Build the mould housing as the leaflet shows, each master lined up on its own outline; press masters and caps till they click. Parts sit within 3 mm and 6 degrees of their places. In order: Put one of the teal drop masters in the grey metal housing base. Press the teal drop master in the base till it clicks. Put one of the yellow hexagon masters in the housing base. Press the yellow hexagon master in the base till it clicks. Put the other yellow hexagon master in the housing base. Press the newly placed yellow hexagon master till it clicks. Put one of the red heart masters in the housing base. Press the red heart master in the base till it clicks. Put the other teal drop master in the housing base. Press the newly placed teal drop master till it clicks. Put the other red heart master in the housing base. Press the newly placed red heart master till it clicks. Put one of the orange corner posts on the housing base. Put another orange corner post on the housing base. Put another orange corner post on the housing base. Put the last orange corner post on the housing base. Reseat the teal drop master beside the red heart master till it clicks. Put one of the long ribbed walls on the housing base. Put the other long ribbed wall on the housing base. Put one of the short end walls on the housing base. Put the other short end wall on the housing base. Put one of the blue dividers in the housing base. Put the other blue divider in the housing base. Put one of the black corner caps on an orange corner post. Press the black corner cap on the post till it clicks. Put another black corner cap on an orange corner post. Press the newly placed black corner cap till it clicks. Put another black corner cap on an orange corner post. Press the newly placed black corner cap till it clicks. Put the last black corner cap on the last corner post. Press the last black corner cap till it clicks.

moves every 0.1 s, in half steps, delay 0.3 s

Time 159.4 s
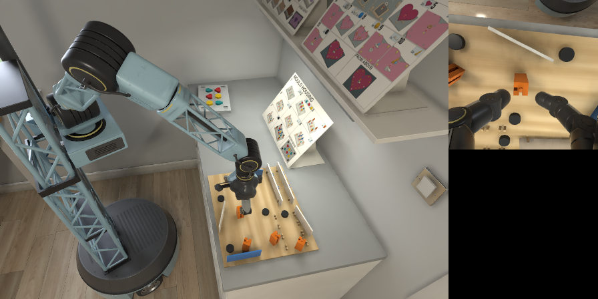C546 R521721391499600505475495597035t500469676i530619662m500528678r470625656e438572381

R500508500
R502520498
R502532500
R502538500
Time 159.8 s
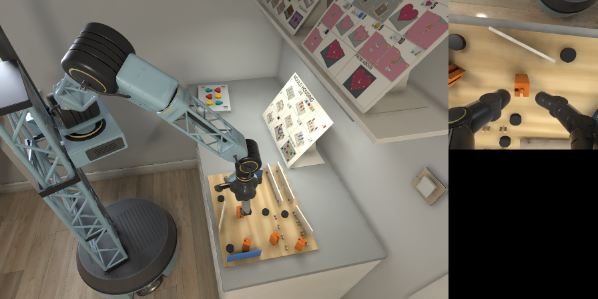C546 R521722390499600505475495597035t500469676i530619662m500528678r470625656e438573380

R500532502
R500520500
hold
hold
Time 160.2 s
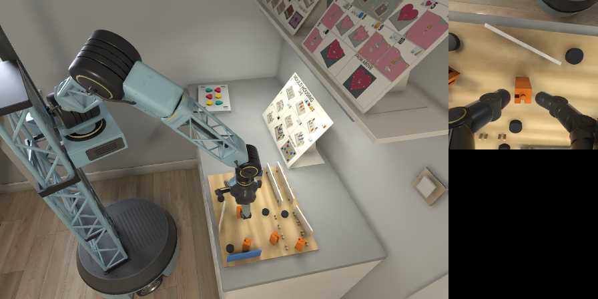C546 R521728390499600505475495597035t500469676i530619662m500528678r470625656e440576379

hold
Rt500503500m500497500
Rt500504500m500495500
Rt500504500
Rt500504500m500495500
Rt500504500m500495500
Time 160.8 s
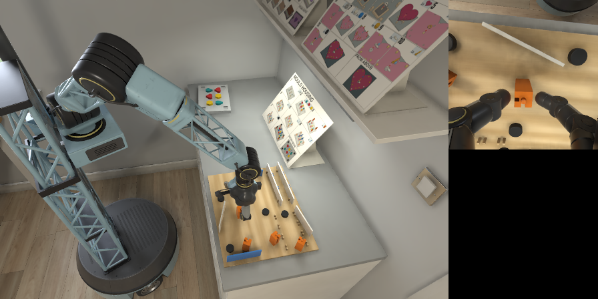C546 R521730390499600505475495597034t500470676i530619662m500528678r470625656e442577379

Rt500504500m500495500
Rt500499500m500499500
Rt500504498i500505496m500493497r500497503
Rt500509497i500501499m500485494r500493506
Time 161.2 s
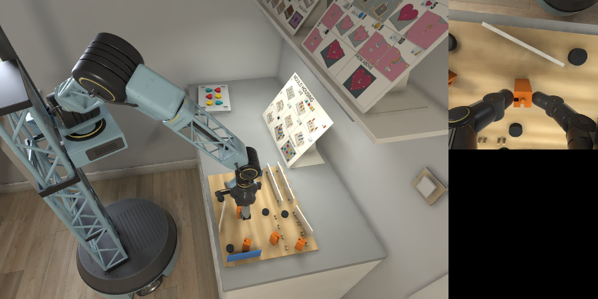C546 R521730390499600505475495597024t500474676i530619662m500522678r470625656e442577379

Rt500513495i500496503m500480492r500493506
R500492500i500492506m500482493r500492506
R500480502t500513496i500494505m500482493r500492506
R497464512500504500500i500497502r500492506
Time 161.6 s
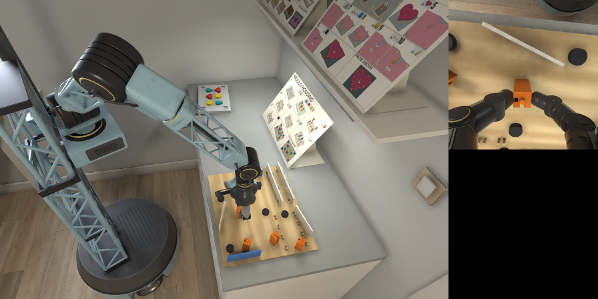C546 R521730390499600505475495597021t500475675i530620661m500520677r470622659e442577379

R495452532500508500500i500499501r500492505
R494446562500512500500r500492505
R493450595500518500500i500497502r500492505
R491460619502524500500i500498501r500492505
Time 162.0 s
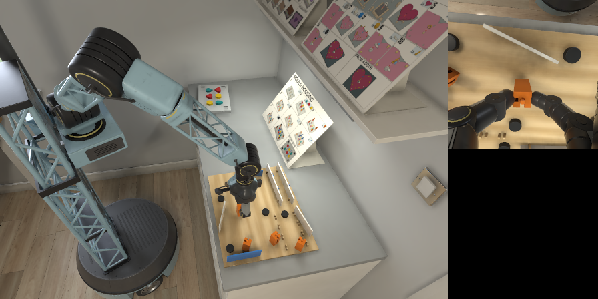C546 R521725391499600505477495597020t500476675i530609669m500519677r470611667e440575380

R488472633502528500500r500492504
R487482637500530502500i500499501
R487490639500530502500i500497502r500496502
R488496641500528500500r500497501e519480580
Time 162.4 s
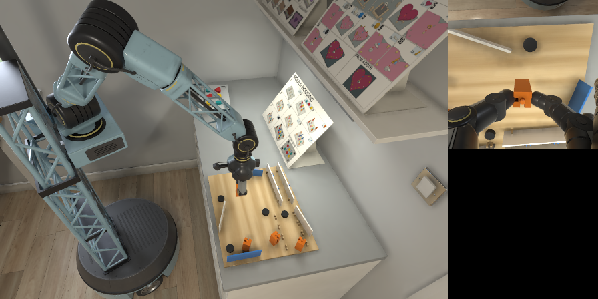C546 R519716411500600505491495599020t500476675i530607671m500519677r470602673e439565392

R487500639502528500500i500500499e519484580
R487500639502528500500i500501499e518486584
R487498639502528500500i500499500
R487498639500528500500i500495503
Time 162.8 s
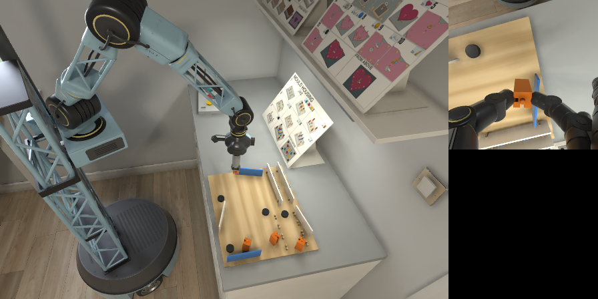C546 R517714439501600504512496599020t500476675i530604673m500519677r470596676e442559410

R487500639500528500500
R487500641500530500500
R487498641502530498500
R487498639502528498500
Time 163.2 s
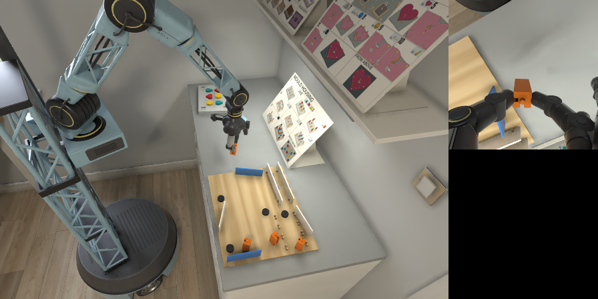C546 R514714467501600504532495595020t500476675i530602673m500519677r470595676e445557428

R487498637500528500500
R487500639500528500500
R487500641500528500500
R487500639502528498500e500516588
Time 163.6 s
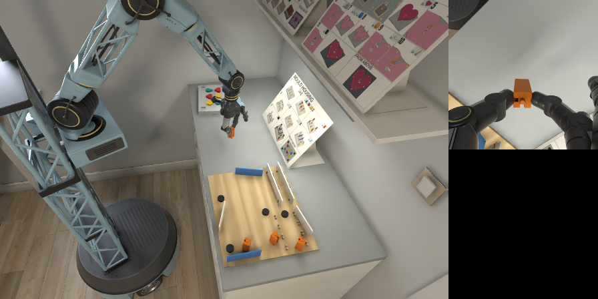C546 R511714495503600504551495586020t500476675i530600675m500519677r470595676e447556448

R487500639502528498500e497520587
R487498637500528498500e494522591
R487498641500528500500
R487498641500530500500
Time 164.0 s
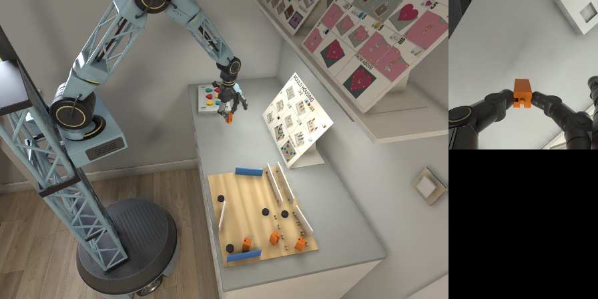C546 R508715523503600504568495574020t500476675i530600675m500519677r470595676e447559467

R487500639502530498500
R487500639502528498500
R487500639500528498500
R487500639500528498500
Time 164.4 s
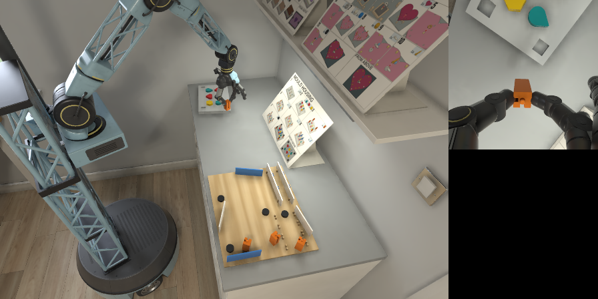C546 R505714551504600502582496558020t500476675i530600675m500519677r470595676e445564486

R485500638502528498500
R487500639502528498500
R487504637500528500500
R487510637500528500500
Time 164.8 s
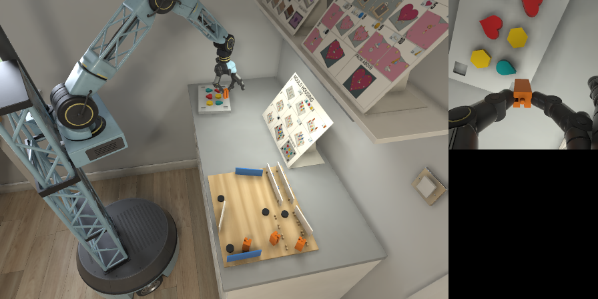C546 R502714579504600502592495540020t500476675i530600675m500519677r470595676e442573505

R487516630502528498500
R490522608502524498500
R492528582502516498500
R497532551500510498500
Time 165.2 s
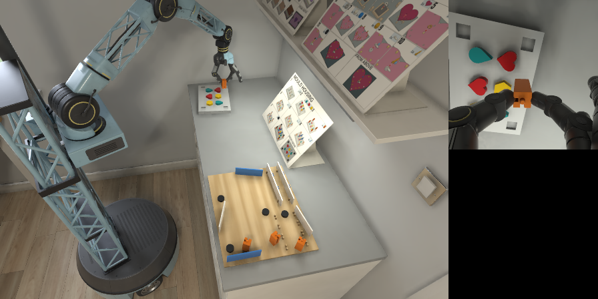C546 R500716607504600500598496521020t500476675i530600675m500519677r470595676e438586523

R499532522
R501526504
R500514498502500498500
hold
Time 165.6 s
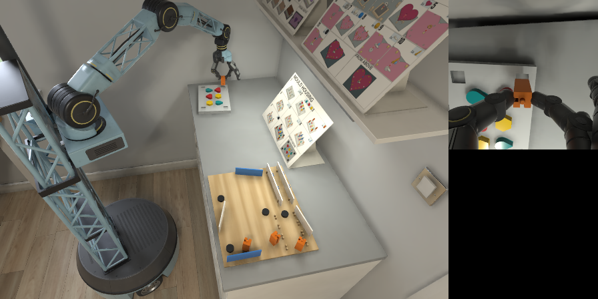C546 R498722622505600499599495510020t500476675i530600675m500519677r470595676e436601535

R500498500
hold
hold
R502506500500500502500
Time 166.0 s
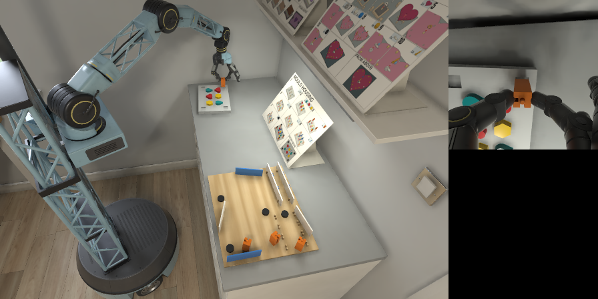C546 R498724622505600500599495509020t500476675i530600675m500519677r470595676e436603536

R504510501499502504500
R504512501
R502506500
R498504498
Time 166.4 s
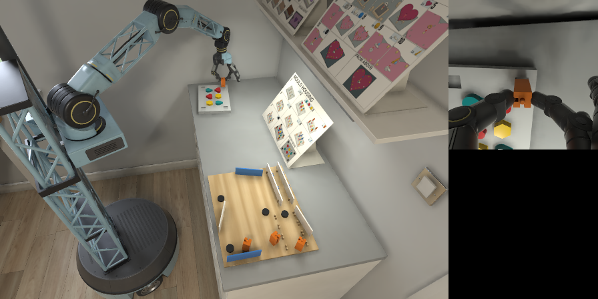C546 R498725622505600500599495509020t500476675i530600675m500519677r470595676e436603537

R500506498
R502508498
R500508500
R500510500
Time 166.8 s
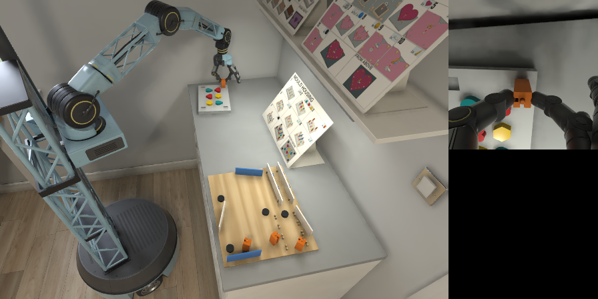C546 R499727622504600500600496508020t500476675i530600675m500519677r470595676e437606537

R500512500
hold
R500512500
hold
hold
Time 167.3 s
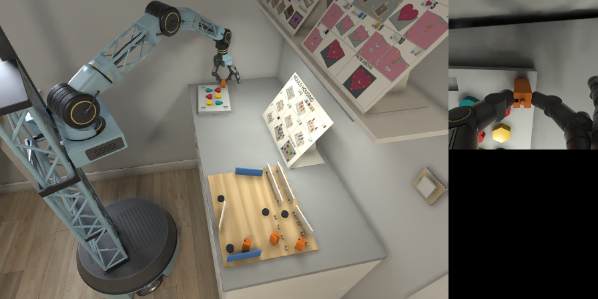C546 R499727622504600500600496508020t500476675i530600675m500519677r470595676e437606537

R500502500
R500492500
R500492500496500499500
R500494500493498496500
hold
R499500504496500499500
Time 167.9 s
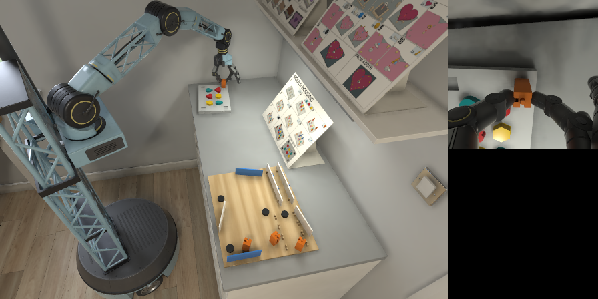C546 R499727622504600500600496508020t500476675i530600675m500519677r470595676e437606537

R500500500
R500504500498500500500
R500506500
R500506500
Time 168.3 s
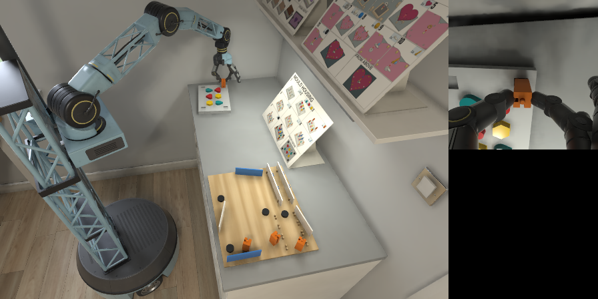C546 R499726622505600496599495509020t500476675i530600675m500519677r470595676e436607539

R500506500e507504495
R500508500
R500506498
R500506500
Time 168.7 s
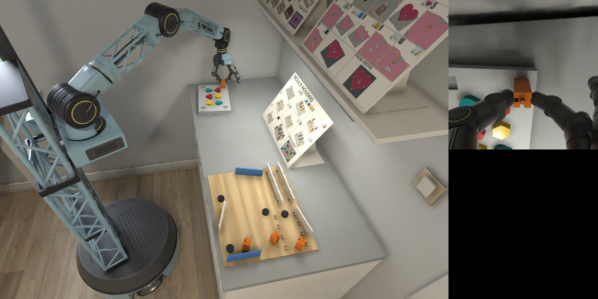C546 R499727622505600496599495509020t500476675i530600675m500519677r470595676e436608539

hold
hold
hold
Rt500510497m500486496
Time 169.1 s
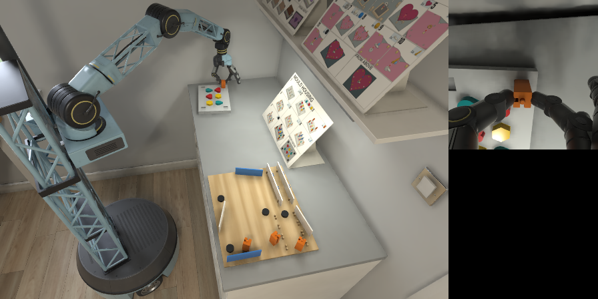C546 R499728622505600496599495509020t500476675i530600675m500519677r470595676e437609539

Rt500503499m500495499
Rt500499500m500500499
Rm500500499
Rt500499500m500501500
Rt500499500
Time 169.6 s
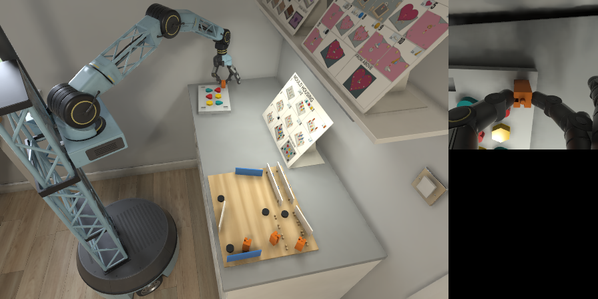C546 R499729622505600496599495509020t500476675i530600675m500520678r470595676e437609539

Rt500497500m500503500
Rt500494500i500508495m500507500r500510495
Rt500494500i500514491m500506500r500517491
Rt500497500i500515490r500517490
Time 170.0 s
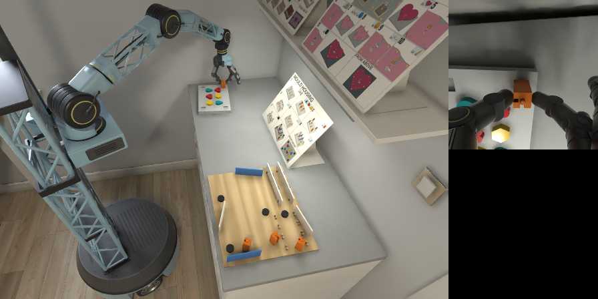C546 R499729622505600496599495509024t500474675i530600675m500522678r470595676e437609539

Ri500514490r500516489
Rt500501500i500512491r500513490
Ri500508493r500510493
Rr500506495
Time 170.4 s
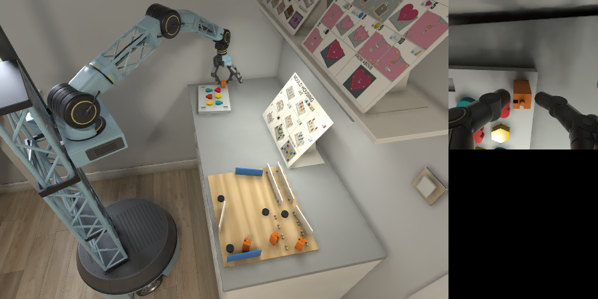C546 R499729622505600496599495509036t500469675i530612667m500528678r470609668e437609539

Ri500502498
hold
R500492500i500501499r500501499
R500478500
